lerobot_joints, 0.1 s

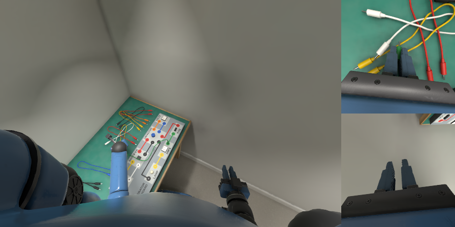R joints 0 -61 144 1 -21 -1, 284 -216 255, 87 0 -49, 0 100 0, 18. L joints 23 -14 97 -16 -54 -148, 395 405 20, 36 40 -85, 75 -66 0, 10. Torso joints 805. Base. Camera 101 11 900, 57 9 -82, 16 -99 0
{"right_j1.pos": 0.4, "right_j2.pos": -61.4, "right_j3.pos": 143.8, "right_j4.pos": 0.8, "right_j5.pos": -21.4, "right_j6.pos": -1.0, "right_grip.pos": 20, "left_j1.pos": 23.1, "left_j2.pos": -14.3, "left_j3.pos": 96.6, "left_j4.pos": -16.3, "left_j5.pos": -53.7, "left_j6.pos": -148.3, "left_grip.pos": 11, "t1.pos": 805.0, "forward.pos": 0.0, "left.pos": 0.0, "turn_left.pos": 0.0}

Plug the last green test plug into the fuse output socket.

{"right_j1.pos": 0.6, "right_j2.pos": -61.5, "right_j3.pos": 143.7, "right_j4.pos": 1.4, "right_j5.pos": -21.4, "right_j6.pos": -1.7, "right_grip.pos": 20, "left_j1.pos": 23.1, "left_j2.pos": -14.5, "left_j3.pos": 99.2, "left_j4.pos": -15.3, "left_j5.pos": -56.6, "left_j6.pos": -149.4, "left_grip.pos": 1, "t1.pos": 805.1, "forward.pos": 0.1, "left.pos": 0.0, "turn_left.pos": 0.0}
